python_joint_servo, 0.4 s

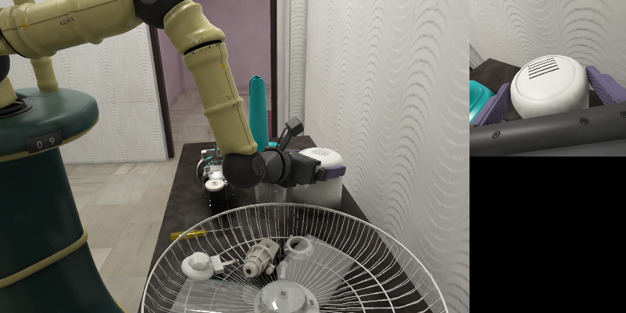R joints -37 72 -12 90 -56 -71 -157, 533 461 861, 10 95 -29, 99 -11 -2, 108. Torso joints 712. Camera 865 -138 1181, -64 65 -41, 73 68 -6
arm.servo_j([-0.642, 1.262, -0.204, 1.573, -0.969, -1.247, -2.736])
arm.gripper.move(0.108)
torso.move(0.712)

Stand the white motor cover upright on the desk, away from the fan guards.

arm.servo_j([-0.641, 1.260, -0.205, 1.580, -0.970, -1.252, -2.739])
arm.gripper.move(0.110)
